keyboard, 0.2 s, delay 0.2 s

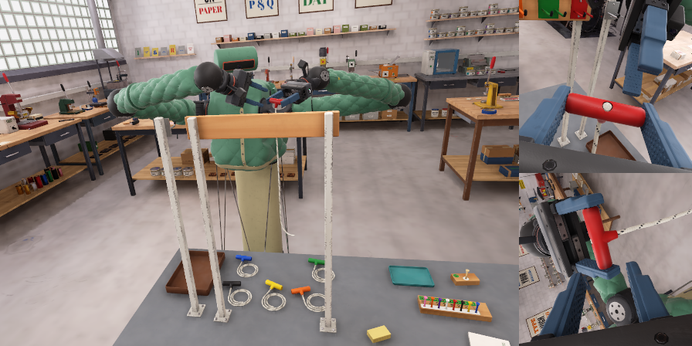R -7 187 1141, 75 43 51, -36 90 -24, 42. L 44 207 1141, -78 25 -58, -60 -1 80, 69. Camera 863, -3 38 93, 100 8 0

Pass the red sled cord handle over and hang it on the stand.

R> a10 r6 s9 L> d8 r9 s32 i3 q6 l2 x24
